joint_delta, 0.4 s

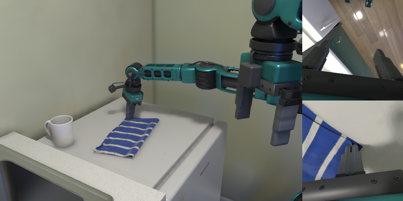R joints 91 61 -102 24 -82 76 -49, 458 -705 18, 12 -13 -98, 20 -97 15, 2. L joints 132 9 -91 85 -49 98 -101, 345 -29 289, 0 0 -100, 0 100 0, 94. Torso joints 122. Camera 650 329 511, -25 -89 -38, -96 28 -1

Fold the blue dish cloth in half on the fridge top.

R498496501492502500496518
